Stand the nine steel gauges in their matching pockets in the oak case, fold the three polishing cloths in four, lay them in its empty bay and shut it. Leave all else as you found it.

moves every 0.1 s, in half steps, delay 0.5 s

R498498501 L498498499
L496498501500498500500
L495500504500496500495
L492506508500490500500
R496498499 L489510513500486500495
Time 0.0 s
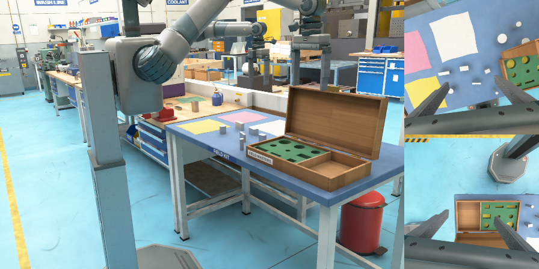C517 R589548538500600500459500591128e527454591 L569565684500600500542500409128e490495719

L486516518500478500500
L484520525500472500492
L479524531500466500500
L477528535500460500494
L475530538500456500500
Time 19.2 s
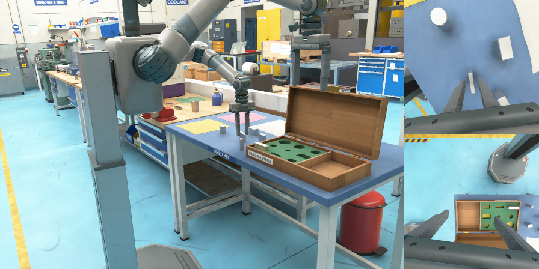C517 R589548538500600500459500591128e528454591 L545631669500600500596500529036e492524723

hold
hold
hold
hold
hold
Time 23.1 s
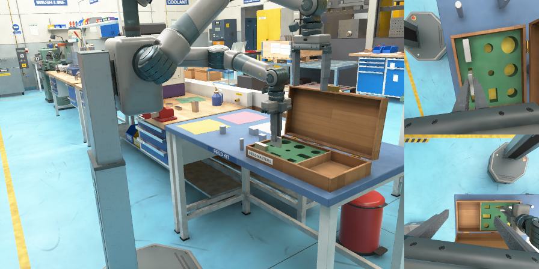C517 R589548538500600500459500591128e527453591 L572614587501600500584500555011e515530649

hold
hold
hold
hold
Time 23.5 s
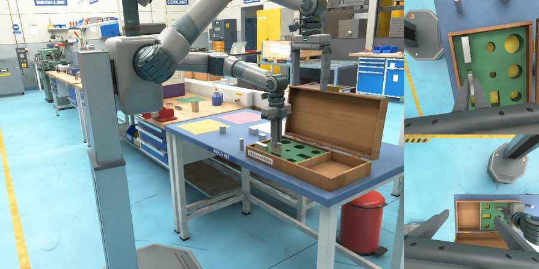C517 R589548538500600500459500591128e527453591 L572618587501600500584499555011e515534649

hold
L497494503
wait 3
L496496501
L496500501
L494504502
L494508502
L494510502
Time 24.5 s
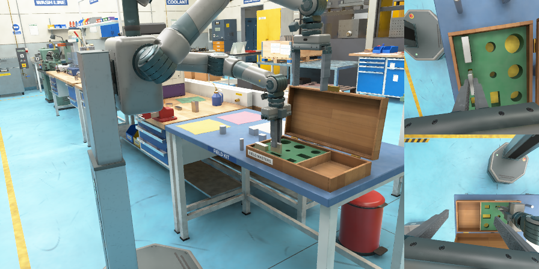C517 R589548538500600500459500591128e527453591 L572618587501600500584499555011e515534649

L494510502
L496510501
L496510501
L497510503
L497510503
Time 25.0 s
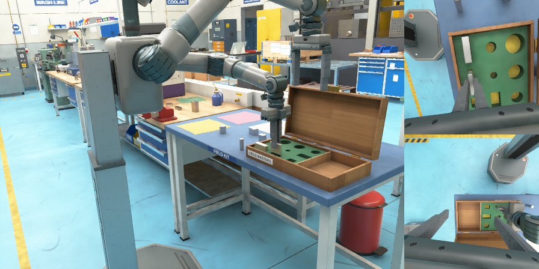C517 R589548538500600500459500591128e527453591 L572619587501600500584499555011e515534649

L497510503
L496510501
L496510501
L496510501e498522492
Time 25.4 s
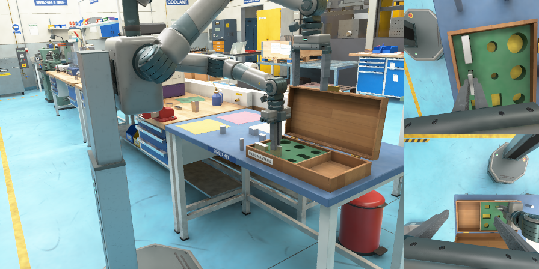C517 R589548538500600500459500591128e527453591 L572622587501600500584499555011e514536649

L496510501e496528493
L496510501
L496510501
hold
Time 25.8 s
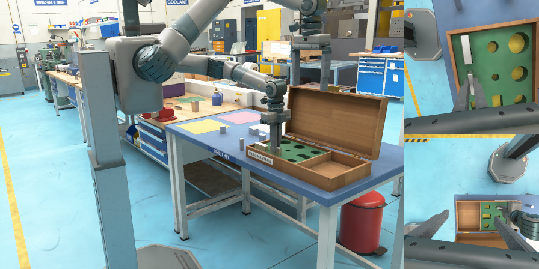C517 R589548538500600500459500591128e527453591 L572624587501600500584499555011e514537649

L496496501
hold
hold
hold
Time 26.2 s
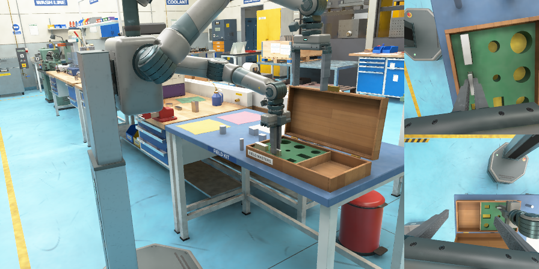C517 R589548538500600500459500591128e527453591 L572626587501600500584499555011e514540649

R496496501
hold
L496498501500500500510
hold
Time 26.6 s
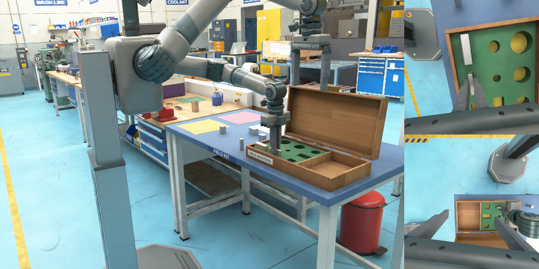C517 R589548538500600500459500591128e527453591 L571626587501600500584499555011e514540649

hold
L498498501
hold
hold
hold
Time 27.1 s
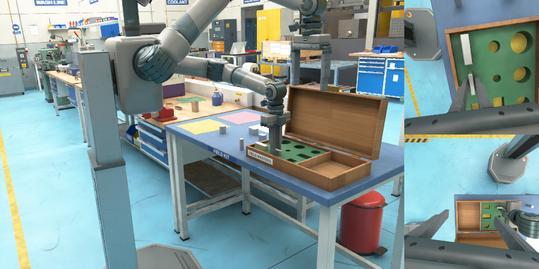C517 R589548538500600500459500591128e527453591 L571626587501600500584499555021e514540649

L496488501
L496478501
L496462501
L497446503
L495424505
L491408513500502500500
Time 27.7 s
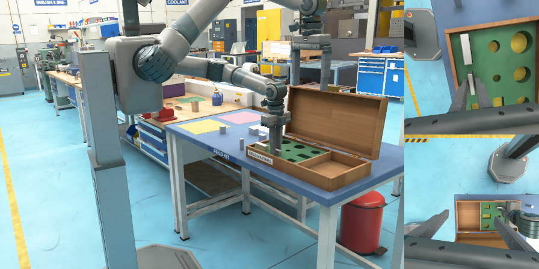C517 R589548538500600500459500591128e527453591 L572625587501600500584500555021e514540648

L478406535500508500500
L463412560500516500500
L449432585500524500500
L439450602499530502500
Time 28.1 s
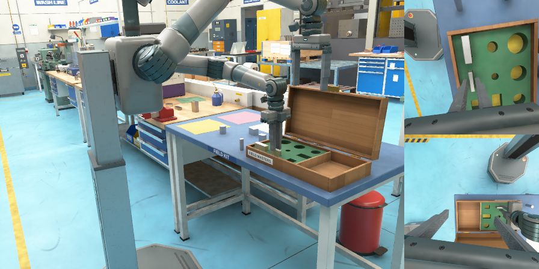C517 R589548538500600500459500591128e527453591 L572619587501600500584499555021e514536650

L433464612501532502500
L430470617501532502500
L430474617501534502500
L430476617501534502500
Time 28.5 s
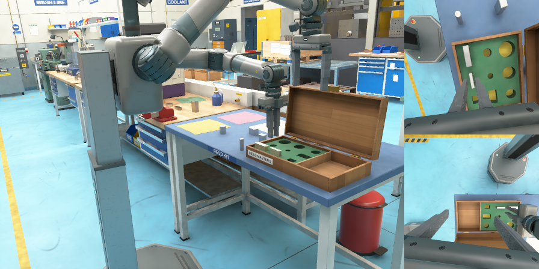C517 R589548538500600500459500591128e527453591 L568605594502600500587499549021e515527662

L430476617501534502500
L430476617501532502500
L430476617501532502500
L430476617501532504500
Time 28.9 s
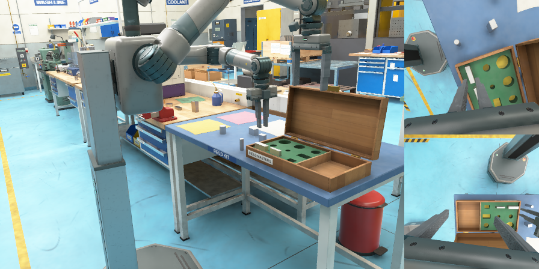C517 R589548538500600500459500591128e528453591 L558600611501600500594499534021e512523683

L430474617501534502500
L432474616501534502500
L432474616501534502500
L432476614501532502500
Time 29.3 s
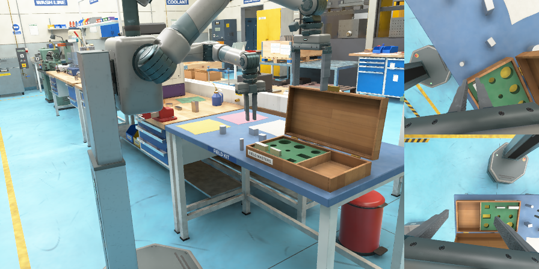C517 R589548538500600500459500591128e528453591 L547596631501600499599499514021e504520703

L430476615501532502500
L429476613502532501500e408482594
L424476608502532501500e404482589
L416478604502532501503e402484581
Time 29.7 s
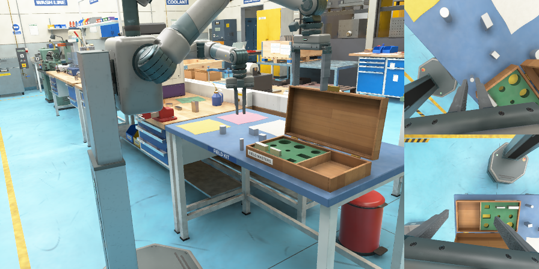C517 R589548538500600500459500591128e528453591 L538593647501600499600499498021e494518720

L409480598501532502500e395490579
L403482593501532502500
L400482588501532502500
L397484586501530502504
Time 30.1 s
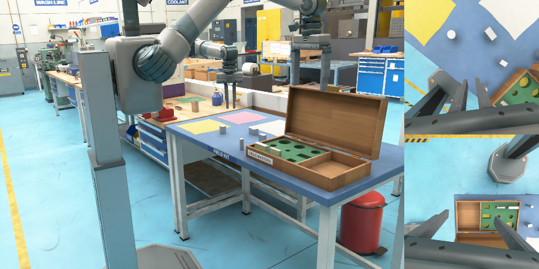C517 R589548538500600500459500591128e528454591 L528590665501600500598499481021e480516735

L397484584501530502500
L397484584501530502500
L397484584500530500500e363498546
L397484584500530500504e354500542
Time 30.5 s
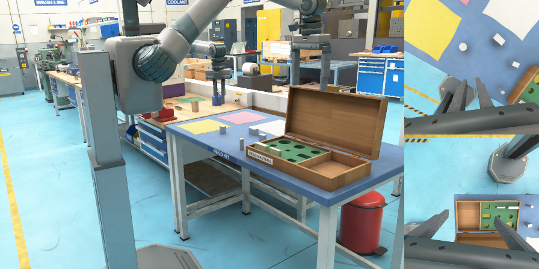C517 R589548538500600500459500591128e528453591 L514587680500600500593500465024e462514747

L397484584502530501500e350500537
L396484582502532501500e352502526
L396484582502532501500
L396486582501530502505
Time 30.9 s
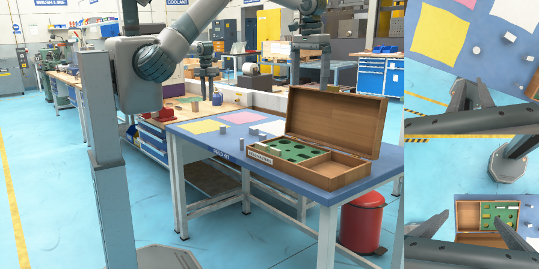C517 R589548538500600500459500591128e528453591 L496584695500600499585500448033e442514757

L396486582501530502500
L398484582501530502500
L403484578501530502500
L410484572502528499500
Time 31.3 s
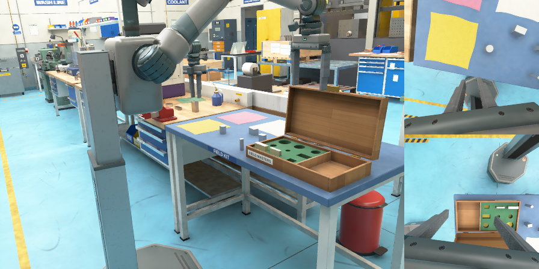C517 R589547538500600500459500591128e528454591 L480582708500600500575500434038e418514762

L422488563502524499500
L433490551502518501503
L450492538501514502500
L466492526501510502500
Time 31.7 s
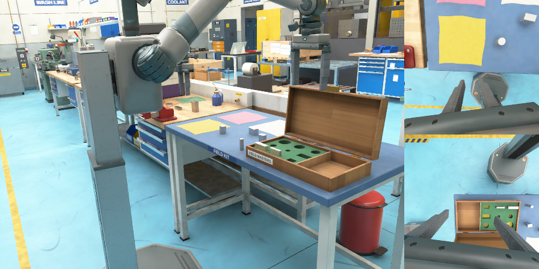C517 R589548538500600500459500591128e528454591 L467580720500600500566500425037e393517761

L479494514
hold
hold
hold
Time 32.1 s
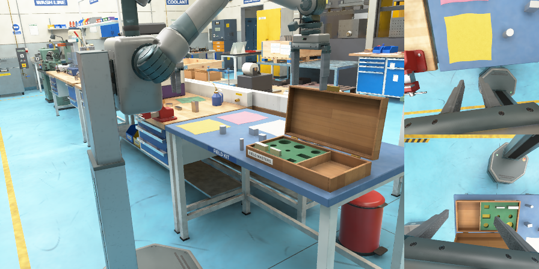C517 R589547538500600500459500591128e528454591 L456579729500600500557500418040e376519757

hold
hold
hold
L501498496
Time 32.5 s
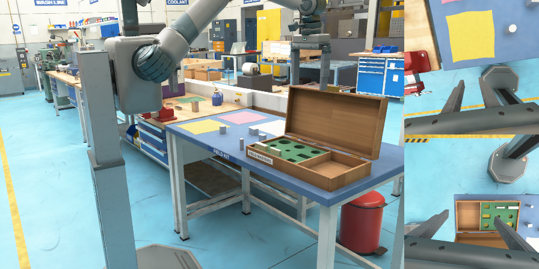C517 R589548538500600500459500591128e528454591 L453578731500600500554500416040e373520756

L502500493
hold
hold
L499498496
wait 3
R504498493498498499500
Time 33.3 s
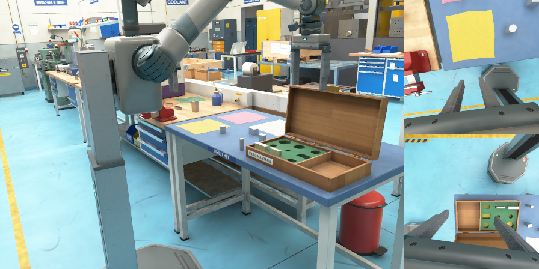C517 R589548538500600500459500591128e528454591 L454579731500600500554500416040e373520756

R516498483493494498500
R532496473489488497500
R549492460482482495500e521518492
R569488448475476492500e524520489
R586482437468470490500e528526488
R606476432462462490500e534534489
R625466426455456487500e540540487
